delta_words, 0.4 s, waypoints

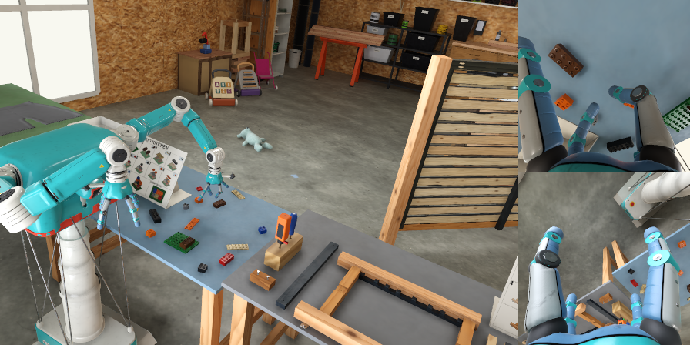R -354 707 1022, 0 100 0, 49 0 87, 126, tips 0 -73 123, 72 0 123, 0 72 123, -72 0 123. L -122 1019 1714, 1 100 -1, 76 -1 -65, 23, tips 0 18 123, 96 0 109, 0 -18 123, -94 0 110. Base. Camera 1129, 5 45 89, 99 -10 0

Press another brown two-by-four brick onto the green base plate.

R right 0 L right 24 down 18 away 76 cw 2 open 1t500500500i500500500r498500498 B500500500
